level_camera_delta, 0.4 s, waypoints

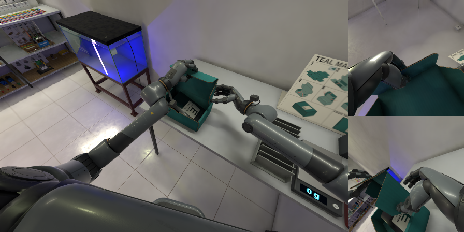R 196 448 475, -92 27 29, 31 0 95, 60, tips 16 7 124, 27 83 125, 6 83 125, -16 83 121. L 89 356 522, 72 42 56, -27 91 -32, 0, tips 17 -41 121, 24 -54 123, 6 -55 122, -13 -55 121. Base. Camera 1378, 0 79 61, 100 0 0

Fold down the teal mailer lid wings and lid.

R478502511501506505488t500505500i500495500m500495500r500493500 L501508502498500501500t505471484i498519490m500507497r500507497 B500500500
